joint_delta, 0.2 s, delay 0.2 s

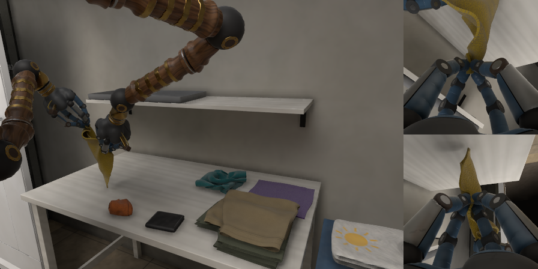R joints 29 81 -127 119 20 -33 14, 523 118 228, 25 63 -73, -50 73 46, 1, tips 0 -12 180, 14 1 181, 3 9 182, -13 -5 182. L joints 86 -26 -60 145 6 -104 -37, 530 254 319, 59 -17 -79, -79 5 -61, 5, tips 0 11 179, 12 -2 179, 1 -14 180, -16 -1 178. Torso joints 544. Base. Camera -229 -728 545, 85 46 -25, 47 -88 -3

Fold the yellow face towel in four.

R431562494510569449495499t500518489i473499482m497471482r528504481 L522553505476550456612495t500484490i475502484m498527483r521501487 B500500500
